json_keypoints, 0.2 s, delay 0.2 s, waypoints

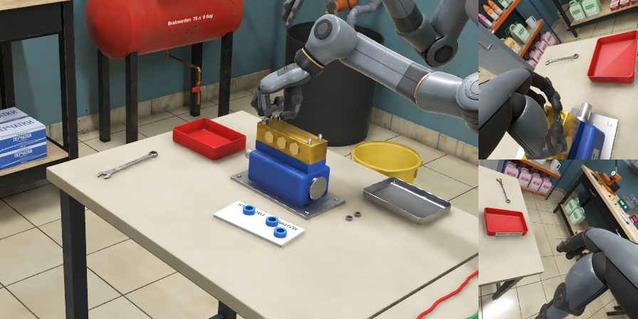R 480 -175 263, 0 0 -100, 100 0 0, 96, tips 17 -13 122, 29 106 123, 6 107 125, -18 107 121. L 567 165 142, -1 0 -100, -100 -5 1, 6, tips 14 -30 107, 25 -60 109, 6 -44 69, -13 -40 60. Base. Camera 634 1745 787, 0 -90 -43, -100 -3 5
{"right": {"points": [480.3, -175.0, 382.7, 422.2, -174.9, 262.7, 538.2, -174.9, 262.7], "thumb": [16.9, -12.7, 121.9], "index": [29.1, 105.9, 123.5], "middle": [5.6, 107.0, 124.6], "ring": [-18.0, 106.8, 121.1]}, "left": {"points": [568.1, 165.4, 261.6, 554.0, 164.5, 141.7, 579.8, 165.7, 141.5], "thumb": [14.4, -29.8, 107.3], "index": [25.2, -60.4, 109.1], "middle": [5.6, -43.9, 68.5], "ring": [-13.3, -40.4, 60.3]}, "base": [0.0, 0.0, 0.000]}

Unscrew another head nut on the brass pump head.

{"right": {"points": [479.4, -174.8, 383.1, 421.3, -174.7, 263.1, 537.3, -174.8, 263.0]}, "left": {"points": [569.2, 165.7, 263.0, 554.1, 171.2, 143.2, 581.3, 159.8, 142.9], "thumb": [15.8, -28.0, 107.4], "index": [25.0, -63.9, 109.1], "middle": [5.6, -43.9, 73.1], "ring": [-13.2, -40.3, 65.0]}, "base": [0.0, 0.1, 0.000]}
